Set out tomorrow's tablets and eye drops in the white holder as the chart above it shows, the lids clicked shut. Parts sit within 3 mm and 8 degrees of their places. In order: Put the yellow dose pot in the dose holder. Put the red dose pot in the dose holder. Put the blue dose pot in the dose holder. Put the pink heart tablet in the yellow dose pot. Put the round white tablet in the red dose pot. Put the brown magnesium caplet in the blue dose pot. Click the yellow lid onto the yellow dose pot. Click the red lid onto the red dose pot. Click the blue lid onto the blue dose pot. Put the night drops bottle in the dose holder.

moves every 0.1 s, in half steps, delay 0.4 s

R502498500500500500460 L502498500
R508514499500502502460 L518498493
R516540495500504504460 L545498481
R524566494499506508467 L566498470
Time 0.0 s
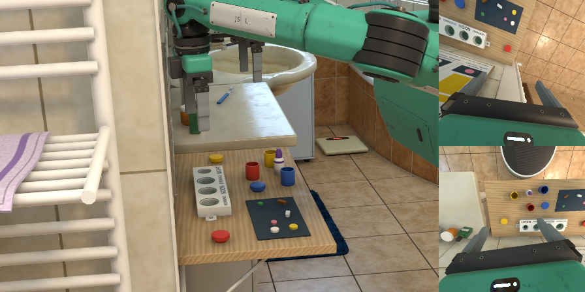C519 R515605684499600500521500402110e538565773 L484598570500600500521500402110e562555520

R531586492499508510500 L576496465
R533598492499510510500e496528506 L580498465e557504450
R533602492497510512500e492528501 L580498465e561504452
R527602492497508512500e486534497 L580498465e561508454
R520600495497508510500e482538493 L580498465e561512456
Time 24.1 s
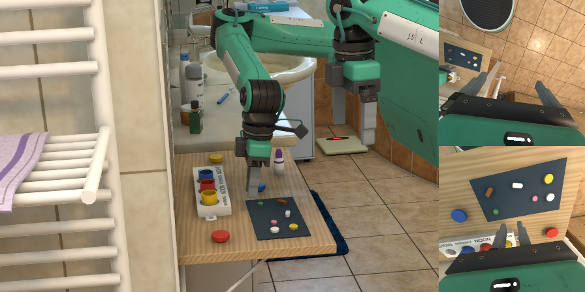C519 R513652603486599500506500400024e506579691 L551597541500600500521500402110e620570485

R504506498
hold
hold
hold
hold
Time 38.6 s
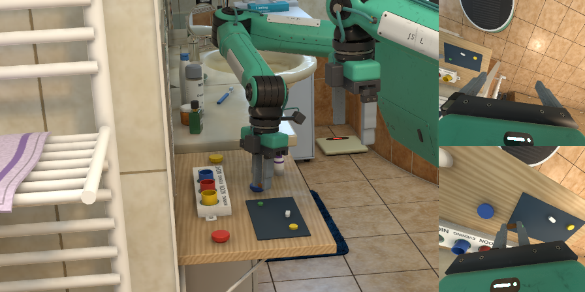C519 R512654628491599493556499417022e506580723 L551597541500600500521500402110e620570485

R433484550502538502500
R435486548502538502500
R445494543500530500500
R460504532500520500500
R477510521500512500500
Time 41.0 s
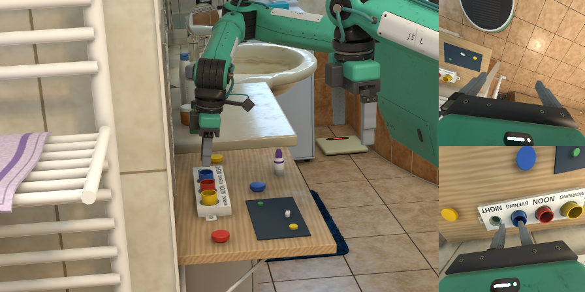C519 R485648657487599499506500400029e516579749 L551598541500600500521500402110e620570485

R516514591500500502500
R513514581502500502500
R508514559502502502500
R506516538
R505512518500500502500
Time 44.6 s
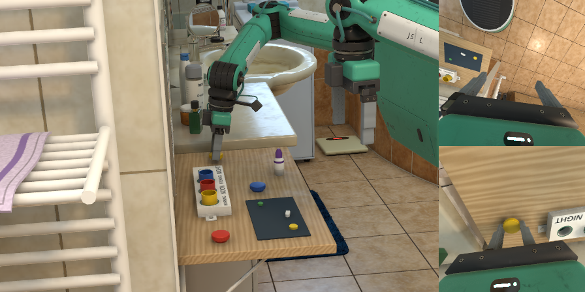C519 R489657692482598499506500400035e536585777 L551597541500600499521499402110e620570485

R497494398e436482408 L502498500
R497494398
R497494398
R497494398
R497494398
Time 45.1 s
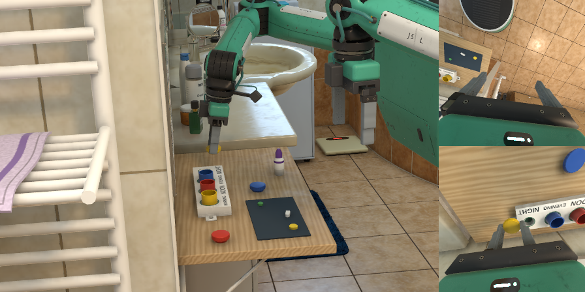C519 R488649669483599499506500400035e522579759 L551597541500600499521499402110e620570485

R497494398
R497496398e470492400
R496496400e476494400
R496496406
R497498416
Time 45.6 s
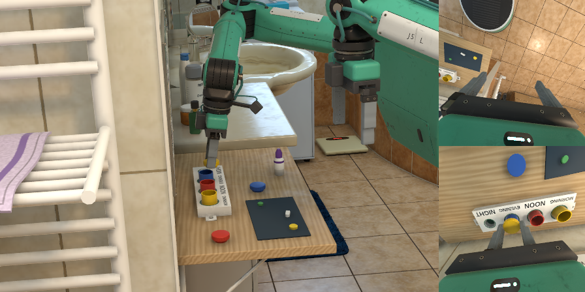C519 R487647641483599499506500400035e510578733 L551597541500600500521500402110e620570485

R498502438
R501508460
R501508482
R500506496500500500500
hold
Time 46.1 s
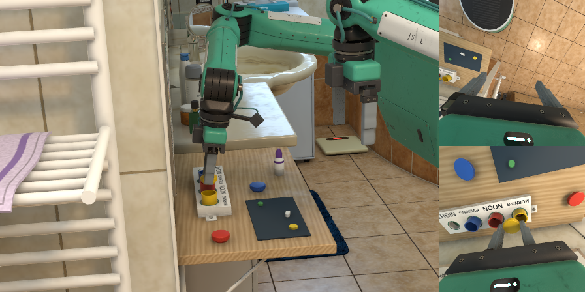C519 R486647617483598499506500400035e505578710 L551597541500600500522500402110e620570485

hold
hold
hold
hold
R502498504
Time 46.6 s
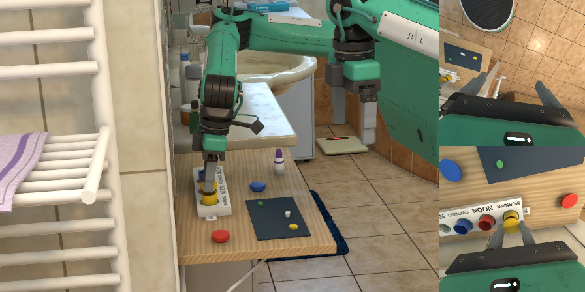C519 R486649615483599499506500400035e505579707 L551597541500600500522500402110e620570485

hold
R502498504
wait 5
R500504502
R498510502
R500514502
R502514502
R502516502
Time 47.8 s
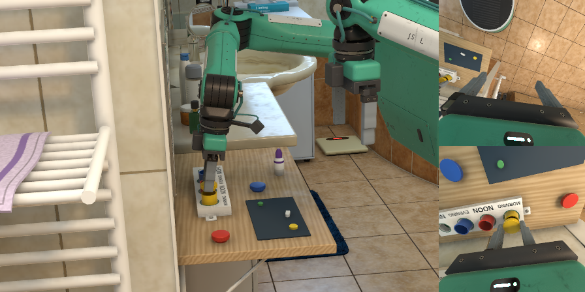C519 R486649615483598499506500400035e505579707 L551597541500600500522500402110e620570485

R502516502
R502516502
R500512502
R500502502
R500490502
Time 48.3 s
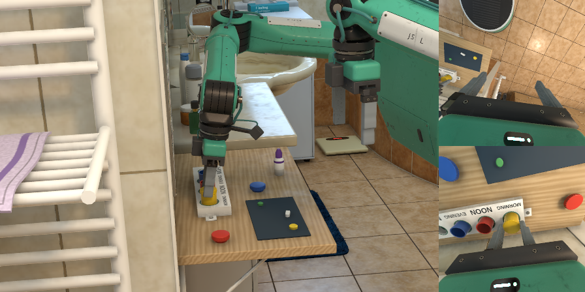C519 R485652615482598499506500400035e505581707 L552597541500600500521500402110e620570485

R500486502
R502486502
hold
hold
hold
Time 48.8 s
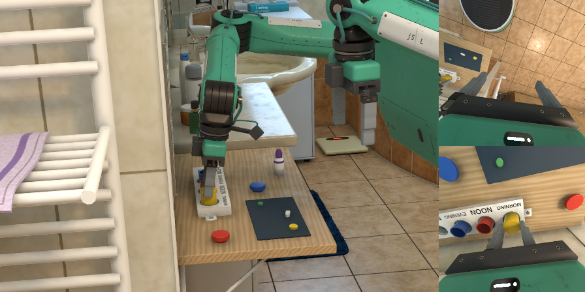C519 R485652615483599500506501400035e505580707 L551598541500600500522500402110e620570485

R502506502
R502510502
R502508502
R502502502500500500511
hold
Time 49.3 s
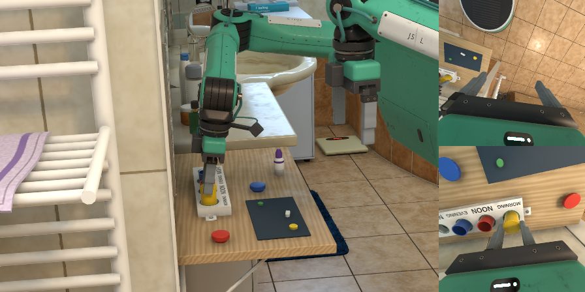C519 R485651615483599499506500400035e505580707 L551597541500600500521500402110e620570485

hold
hold
R502496500
R503478488
R504460472
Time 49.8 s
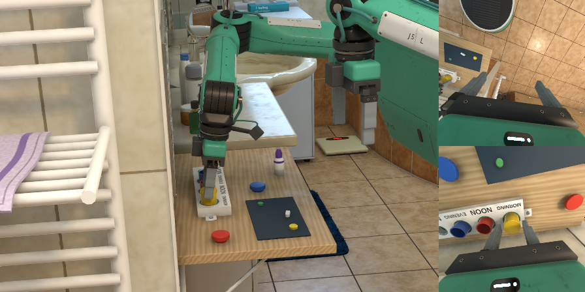C519 R485652615483599499506500400046e505581707 L551597541500600500521500402110e620570485

R510466443
R516484413
R517498395
R517506395498500502505
R516518403e518514401
R513526417
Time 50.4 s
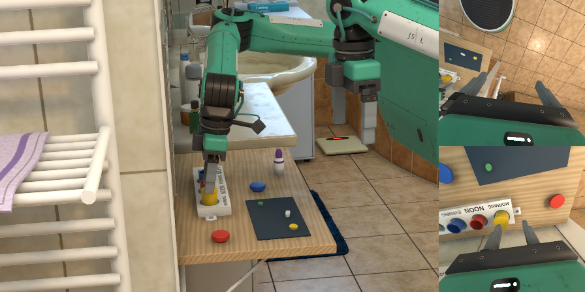C519 R487646603483599499506500400046e505579696 L552597541500600500522500402110e620570485

R510532444500500500500
R506536474
R502526494
R502512500
hold
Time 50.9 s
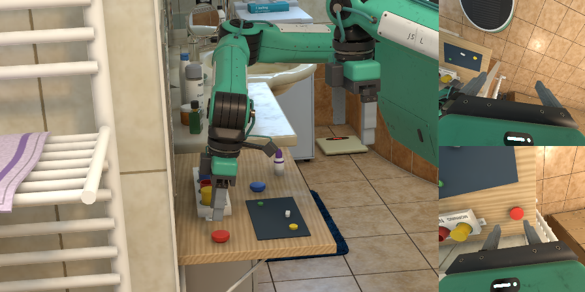C519 R491652579483599500506501400051e510583672 L551597541500600500521500402110e620570485

R502500502
hold
hold
hold
R504512504
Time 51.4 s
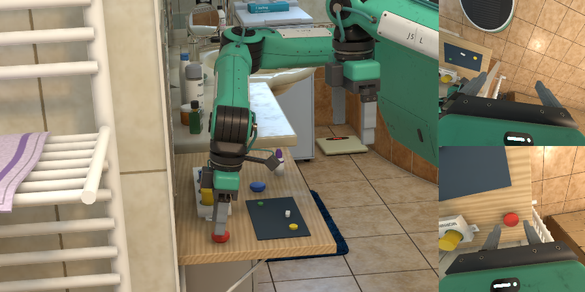C519 R491656578483599499506500400051e510585670 L551597541500600500521500402110e620570485

R506526504
R504526502
R502516502500500502491
R502506502
R502502502
R502500502
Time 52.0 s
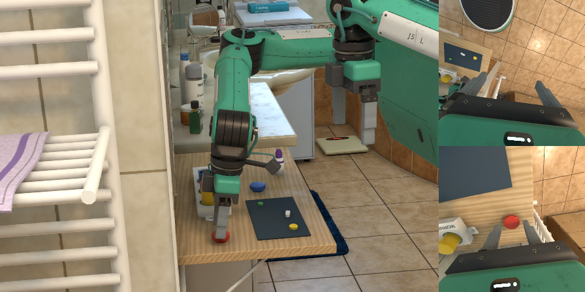C519 R491660578483599499506500400051e510588670 L551597541500600500522500402110e620570485

R502500502498500500487
hold
hold
hold
R502484506500500500493
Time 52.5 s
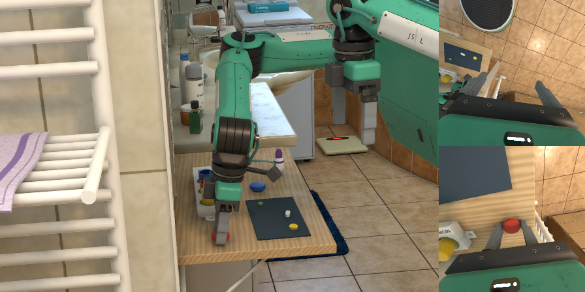C519 R491662578482598499506500400036e510588670 L551597541500600500521500402110e620570485

R499460510500500500504
R498440526
R495432552
R491442578
R490462596
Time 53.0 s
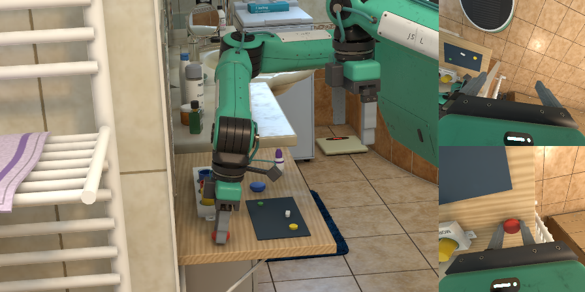C519 R491660578482598499506500400035e509586671 L551597541500600500521500402110e620570485

R489478606
R489484608
R489482608
R489482608
R489490604
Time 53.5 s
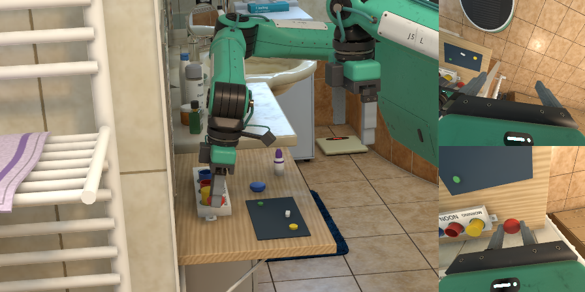C519 R489646596482598498506499400035e506578692 L551597541500600500521500402110e620570485

R490502596e509500581
R493516574e508504561
R497526542
R499526518
R500516506
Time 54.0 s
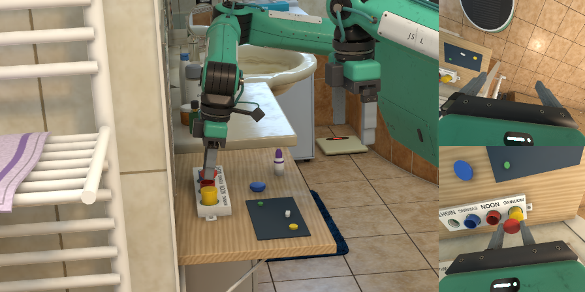C519 R486643623482598498506499400035e506576719 L551597541500600500522500402110e620570485

R502506502
hold
hold
hold
hold
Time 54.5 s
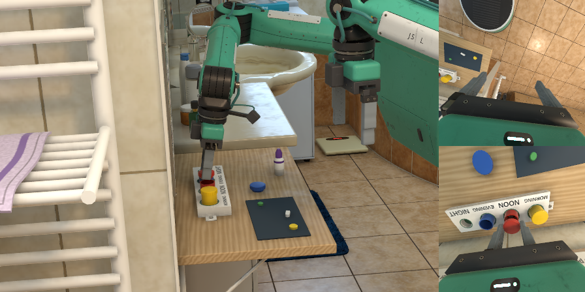C519 R484649631482598499506500400035e507578723 L551597541500600500522500402110e620570485

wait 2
R502506502
R502512502
R502516502
R500514502
R502516504
R502518504
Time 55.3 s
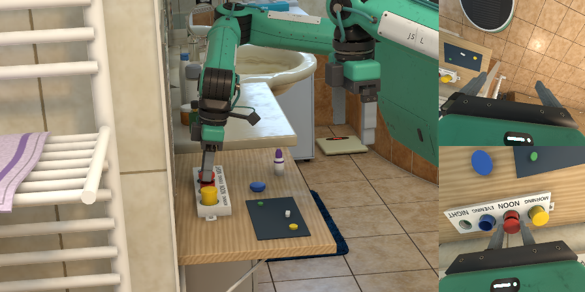C519 R485650631482598499506500400035e507579723 L551597541500600500521500402110e620570485

hold
hold
R502502502
R502490502
R502486502
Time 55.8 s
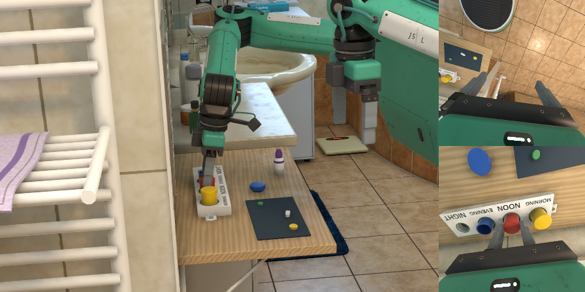C519 R485652631482598499506500400035e506580723 L552597541500600500521500402110e620570485

hold
R502494502500500500500
R502496502
hold
hold
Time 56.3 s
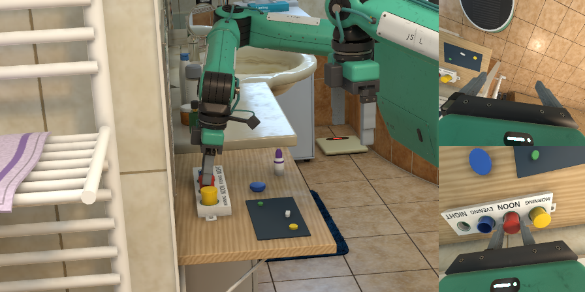C519 R485651631482598499506500400035e507579723 L551597541500600500521500402110e620570485

R502504502
R502510502
hold
R502504502500500500511
hold
hold
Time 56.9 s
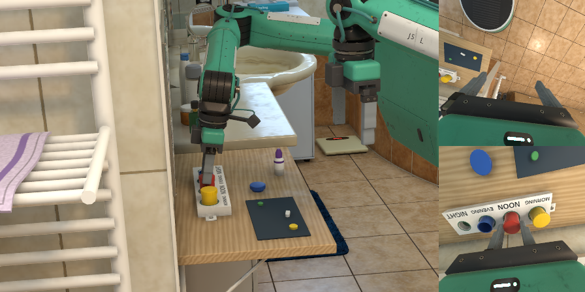C519 R485651631483598499506500400035e506580723 L551597541500600500522500402110e620570485

hold
R502494504
R510478507
R525464510
R553466517
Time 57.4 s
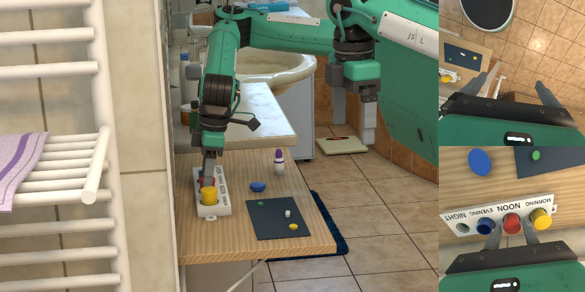C519 R485653631483598499506500400046e506580723 L551597541500600500521500402110e620570485

R577480525e510478529
R592496532
R594508532500500500505
R584522529
R571532525
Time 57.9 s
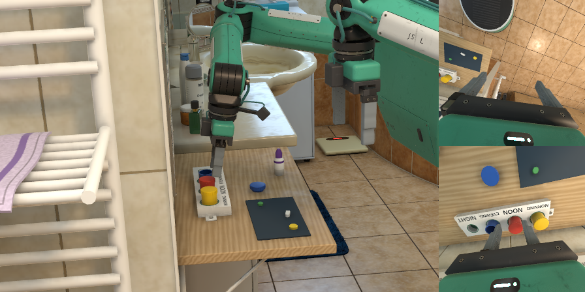C519 R495647635482598499506500400046e508576727 L551597541500600500522500402110e620570485

R545536517
R521532509
R508520503
R504510502
hold
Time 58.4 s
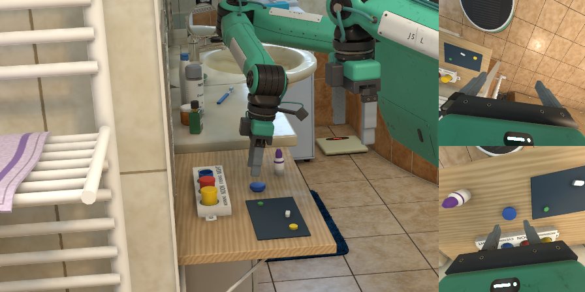C519 R514653641482598499506500400051e509578731 L551597541500600500522500402110e620570485

hold
hold
hold
hold
R498514502
R496528502
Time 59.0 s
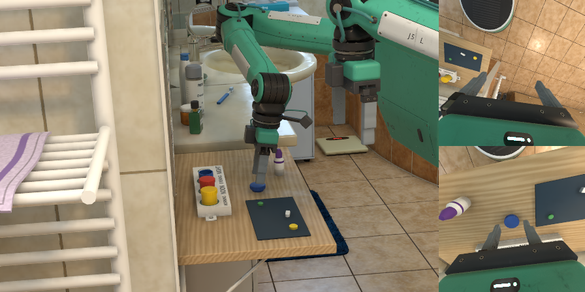C519 R515656641483598499506500400051e509580731 L551597541500600500521500402110e620570485

R498528502
R500518502500500500491
R502508502
R502502502
R502500502
R502500502500500500487
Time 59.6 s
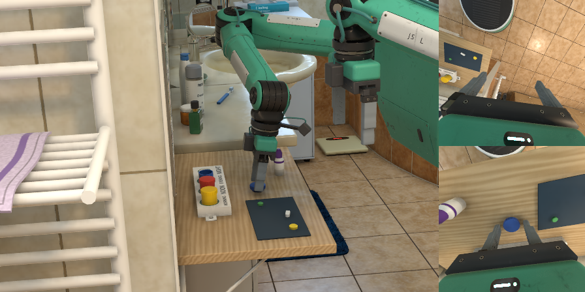C519 R514661641483598499506500400050e508583731 L551597541500600500522500402110e620570485

hold
hold
hold
R500486502500500500493e502486500
R496464504
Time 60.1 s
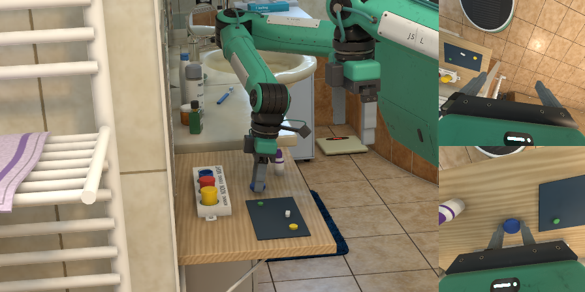C519 R514662641483598499506500400036e508583731 L551597541500600500521500402110e620570485

R480444505500500500504
R457438509
R433448516
R415468521
R411484520
R415492519e503500514
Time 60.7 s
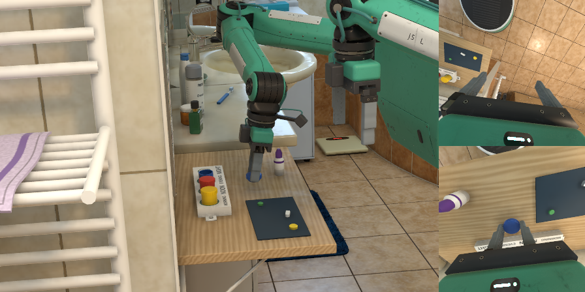C519 R509652642483598499506500400036e510577733 L552597541500600500522500402110e620570485

R431498516
R453504513
R473508508
R490506503
R498504502
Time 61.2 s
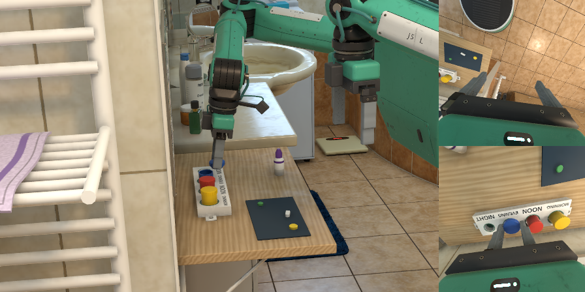C519 R487647646483599499506500400036e511577738 L551597541500600500521500402110e620570485

hold
hold
hold
hold
hold
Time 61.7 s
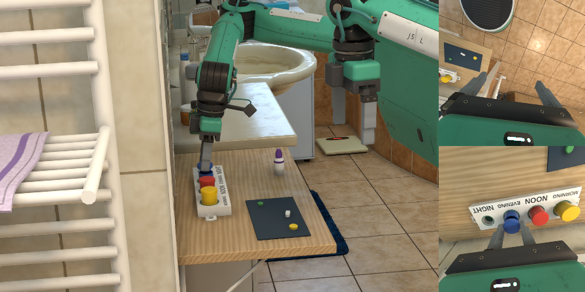C519 R483649647483598499506500400036e511578738 L551597541500600500522500402110e620570485

hold
R502502500
R502508500498500500500
R502514502
R502516502
R504516502
R504516502
R502516502
R502512502
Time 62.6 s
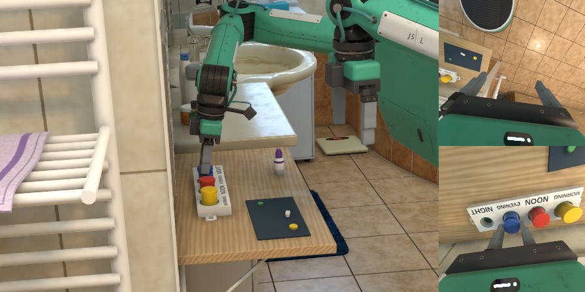C519 R483652647483599499506500400036e511580738 L551597541500600500521500402110e620570485

R502500502
R502490502
R502486502
hold
hold
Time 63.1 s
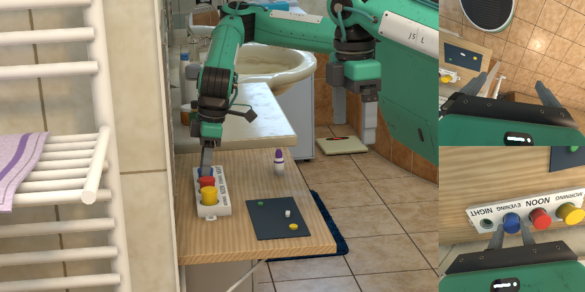C519 R484652647482598499506500400036e511580738 L551597541500600500522500402110e620570485

R502496500
hold
hold
R502498502
hold
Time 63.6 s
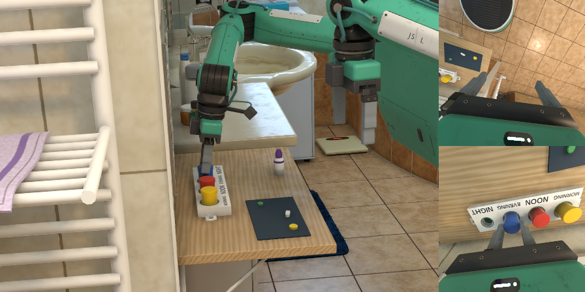C519 R484651647483599499506500400036e511579738 L551597541500600500521500402110e620570485

R502502502
R502508502
R502510502
R502506502
R502500502500500500510
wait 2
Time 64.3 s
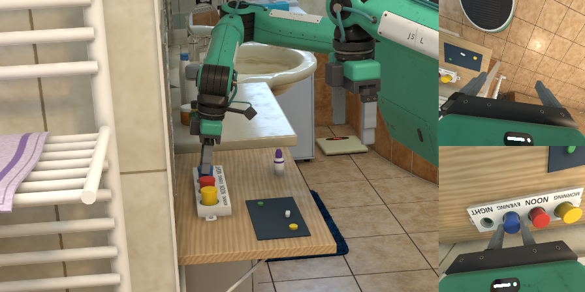C519 R484652647483599499506500400036e511580738 L551597541500600500521500402110e620570485

hold
R506488502
R516468507
R537456516
R564460526e518472531
R586470536
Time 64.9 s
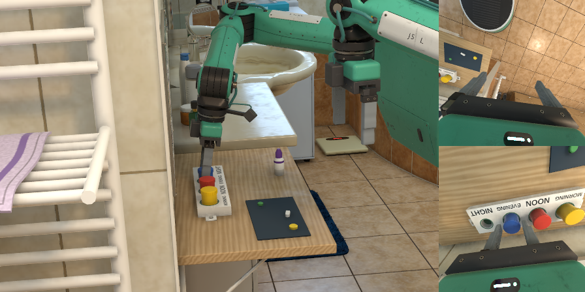C519 R484652647483599499506500400046e511580738 L551597541500600500522500402110e620570485

R596480540
R600488540500500500494
R600490540
R596490538e520488531
R590492536
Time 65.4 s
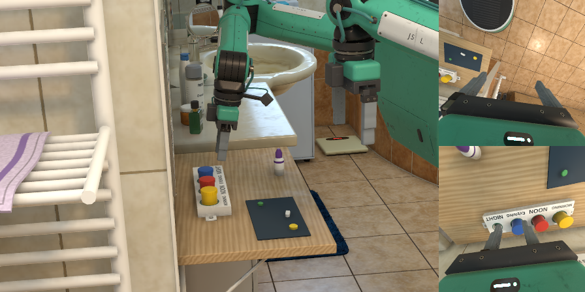C519 R499643653482598499506500400046e516574747 L552597541500600500522500402110e620570485

R576498531
R557506522
R535508512
R516506507
R506504502
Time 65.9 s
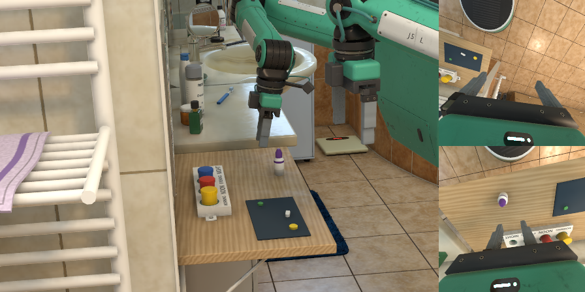C519 R523641663482598498506499400040e521572756 L551597541500600500521500402110e620570485

hold
hold
hold
hold
hold
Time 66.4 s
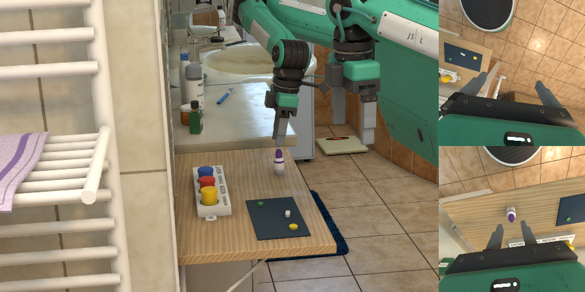C519 R529643665483598499506500400040e521573756 L551597541500600500522500402110e620570485

hold
hold
R500500500
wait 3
R502520502
R500542502
R500556502e489528487
R500556502
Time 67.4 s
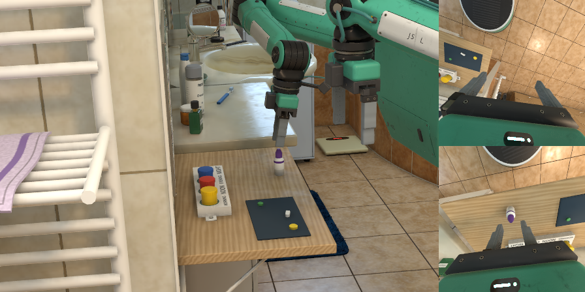C519 R529643665483598499506500400040e521573756 L551597541500600500522500402110e620570485

R502544502500500500500
R502528502500500500491
R502514500
R502506500
R502502502
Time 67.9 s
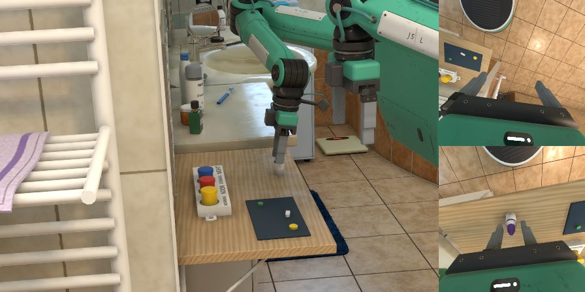C519 R529656665483599499506500400040e518580754 L551597541500600500521500402110e620570485

R502500502
hold
R502498500500500500490
hold
hold
R502500502
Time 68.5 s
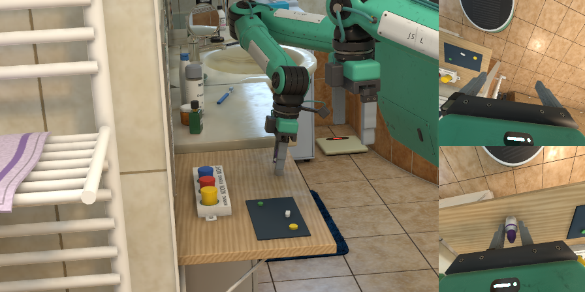C519 R529658665483599499506500400031e518582754 L551597541500600500521500402110e620570485

R500498502
R488482501
R472468500
R446466501
R424474499e509482511
R410482498
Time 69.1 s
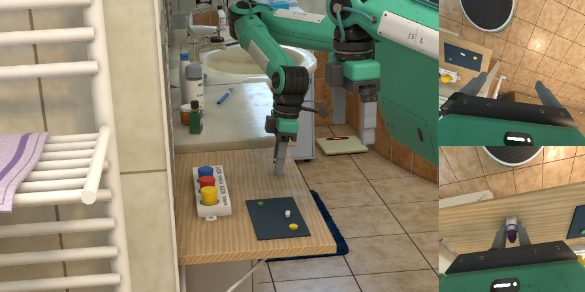C519 R528658665483599499506500400024e518581754 L551597541500600500522500402110e620570485

R404484498
R402486498
R404486498
R412488496
R422492497e489498481
